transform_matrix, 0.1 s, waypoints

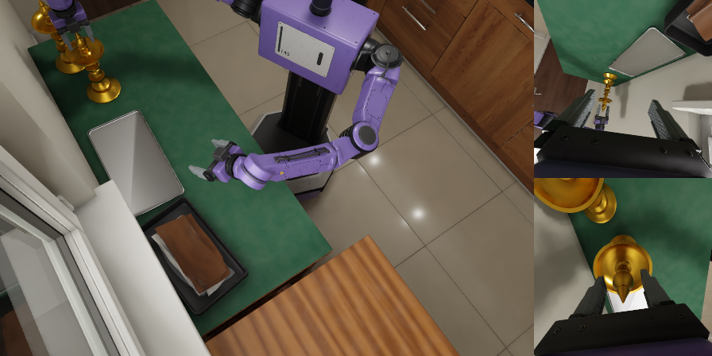R 471 -625 261, 0 0 -100, -87 49 0, 60. L 610 -63 259, -8 -81 -58, 100 -9 -1, 93. Base. Camera 1030 296 1335, -38 -15 -91, -49 87 7
right matrix: -0.495 -0.869 0.001 0.471 -0.869 0.495 0.004 -0.625 -0.004 0.001 -1.000 0.261; gripper: 0.060
left matrix: 0.047 0.996 -0.077 0.610 0.577 -0.090 -0.812 -0.063 -0.816 -0.006 -0.579 0.259; gripper: 0.093
base: 0.000 0.000 0.000

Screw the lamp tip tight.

right matrix: -0.488 -0.873 0.002 0.472 -0.873 0.488 0.004 -0.625 -0.004 0.000 -1.000 0.300
